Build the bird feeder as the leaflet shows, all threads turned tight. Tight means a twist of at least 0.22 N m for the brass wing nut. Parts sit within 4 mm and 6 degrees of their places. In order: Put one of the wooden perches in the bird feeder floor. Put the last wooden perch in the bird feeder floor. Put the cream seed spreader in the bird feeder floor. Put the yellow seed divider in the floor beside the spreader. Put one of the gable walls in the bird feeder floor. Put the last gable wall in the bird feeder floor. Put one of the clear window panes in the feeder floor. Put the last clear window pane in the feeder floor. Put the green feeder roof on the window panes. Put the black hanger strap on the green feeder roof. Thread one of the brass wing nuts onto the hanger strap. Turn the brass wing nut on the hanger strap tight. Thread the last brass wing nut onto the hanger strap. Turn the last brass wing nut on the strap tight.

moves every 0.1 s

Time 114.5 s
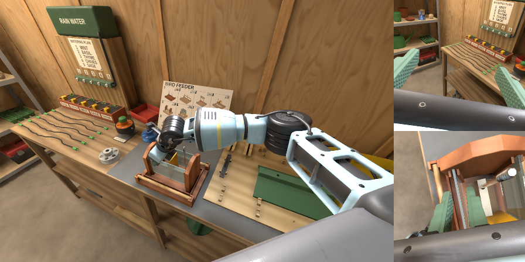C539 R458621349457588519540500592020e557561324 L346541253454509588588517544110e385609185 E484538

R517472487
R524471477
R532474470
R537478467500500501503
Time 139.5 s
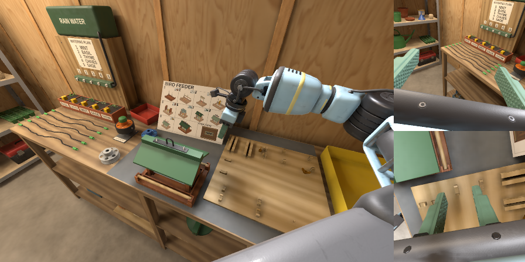C539 R525598365480598508540500592037e600546316 L346541253454509588588517544110e385609184 E484538

R545523517498500495500
R545524518498500495504
R544524518498500495500
R543524518498500495500
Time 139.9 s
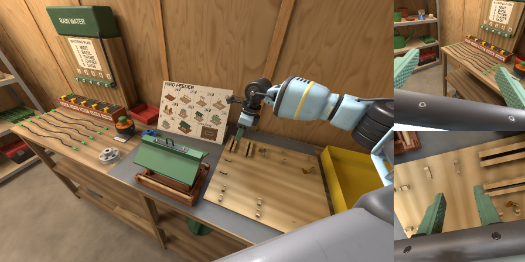C539 R547609374488599504540501592041e604550314 L346541253454509588588517544110e385609184 E484538

R543524519499500496500e503505498
R543525519499500496503
R543525519499500496500
R541526518498500496500
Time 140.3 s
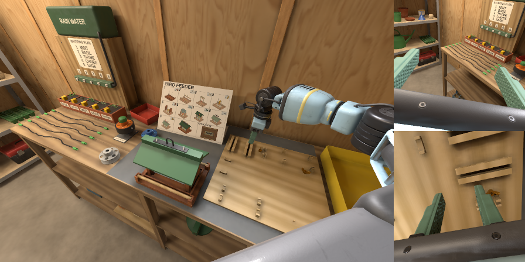C539 R565620382494600502539500592044e604554314 L346541253454509588588517544110e385609185 E484538

R539524518499500496500
R535522516499500497500
R527517512499500497500
R518512509
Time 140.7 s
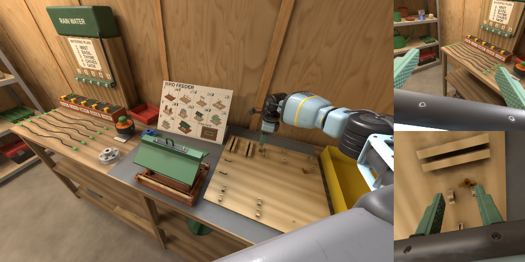C539 R580630389499600499539501592044e599559316 L346541253454509588588517544110e385609184 E484538

R509505505
R503502501
hold
hold
